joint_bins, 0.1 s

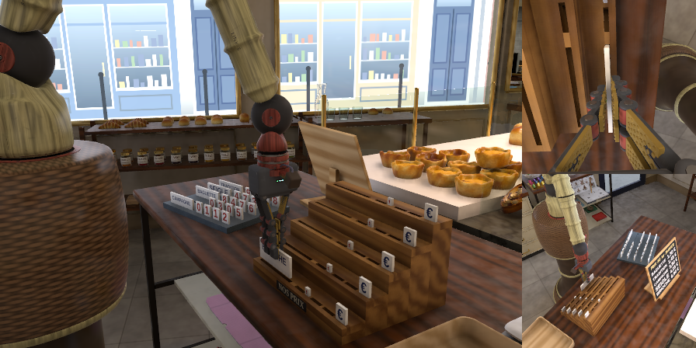R joints 40 23 45 92 0 20 -122, 416 -317 84, 0 0 -100, -99 13 0, 5. Torso joints 372. Base. Camera -116 -1021 473, 56 79 -25, 81 -58 -2

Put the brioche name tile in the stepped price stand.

128 129 128 127 128 127 128 0 128 128 128 128
